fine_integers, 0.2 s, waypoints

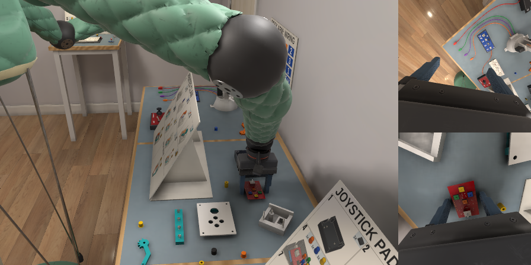R 564 -565 814, 0 0 -100, -76 64 0, 67. L 906 236 1119, 2 1 -100, 0 -100 -1, 110. Base. Camera -167 -1056 1503, 61 62 -49, 71 -70 0
56441,-56473,81411,-13243,28487,56,6749,90575,23588,111893,-31360,36,-255,11000,0,0,0

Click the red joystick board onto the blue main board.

56353,-56435,81422,-13242,28483,-55,4349,90576,23572,111907,-31354,38,-249,11000,2,1,-3
